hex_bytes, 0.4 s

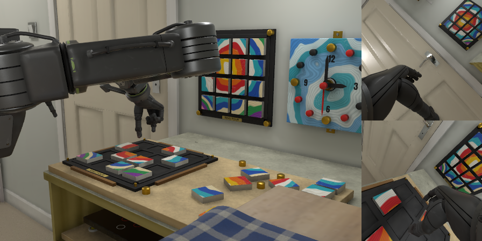R -97 252 1046, 0 100 0, 48 0 87, 37, tips 13 5 105, 13 73 105, 5 37 62, -9 34 55, -18 33 50. L -404 214 1306, 48 71 52, -48 71 -52, 81, tips 13 10 103, 18 -89 104, 3 -90 105, -11 -90 102, -24 -88 86. Base. Camera 344, 0 21 98, 100 1 0

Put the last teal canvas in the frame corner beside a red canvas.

3FA80584B802805BAF8528008008008008008008008008008008008008008008008057FF7FF8008008000008008008008008008008008008008008008008008008008007FC800
